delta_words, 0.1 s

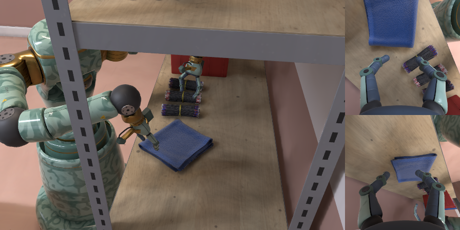R -62 572 636, 24 94 24, -71 0 70, 39, tips 0 -25 97, 0 25 97. L 46 563 854, -19 96 -20, -71 0 71, 40, tips 0 26 96, 0 -25 97. Camera 1341, 0 61 80, 100 1 0

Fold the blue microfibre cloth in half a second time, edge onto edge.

done
